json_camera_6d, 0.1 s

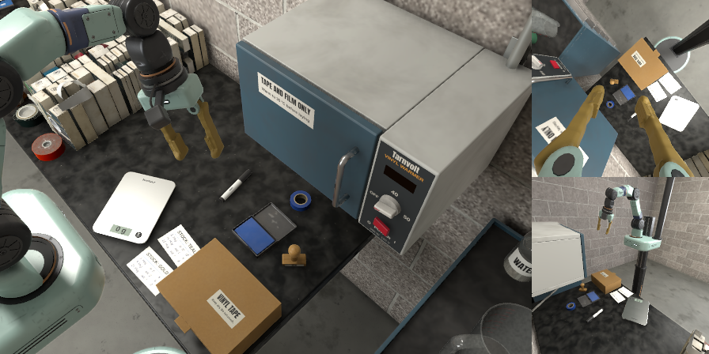R -112 -48 713, 28 73 62, -93 4 37, 51. Camera 1795, -3 -60 -80
{"arm": {"position": [-0.112, -0.048, 0.713], "rotation": [-0.248, 0.679, -0.691, -0.927, 0.040, 0.372], "gripper": 0.051}}

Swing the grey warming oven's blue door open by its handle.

{"arm": {"position": [-0.095, -0.041, 0.719], "rotation": [-0.123, 0.655, -0.745, -0.929, 0.188, 0.318], "gripper": 0.048}}
